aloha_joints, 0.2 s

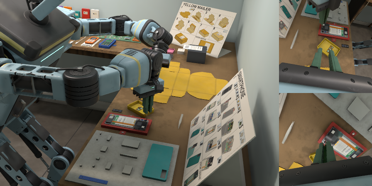R joints 124 7 -92 76 -88 89 -70, 549 14 79, 1 0 -100, -65 -76 -1, 8. L joints 111 55 -78 97 -57 68 -59, 529 181 126, -4 -72 -70, -100 6 0, 20. Torso joints 347. Base. Camera 728 -940 676, -19 86 -48, 97 24 4
[1.946, 0.962, -1.357, 1.690, -0.997, 1.185, -1.029, 0.18, 2.157, 0.120, -1.601, 1.321, -1.533, 1.551, -1.230, 0.07, 0.347, 0.000, 0.000, 0.000]

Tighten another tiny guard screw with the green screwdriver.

[1.946, 0.962, -1.357, 1.690, -0.997, 1.185, -1.029, 0.18, 2.151, 0.117, -1.592, 1.313, -1.539, 1.555, -1.653, 0.00, 0.347, 0.000, 0.000, 0.000]
